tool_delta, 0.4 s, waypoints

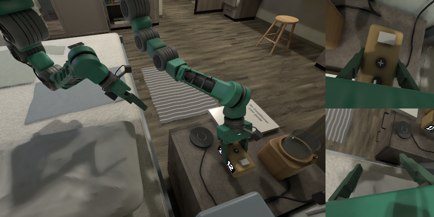R -112 455 451, 55 83 7, 63 -36 -69, 104. L 265 549 254, 15 86 -48, -95 0 -30, 69. Base. Camera 681, 0 73 68, 100 1 0

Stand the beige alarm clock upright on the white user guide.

R500500500 L425450444500500500495 B500500500
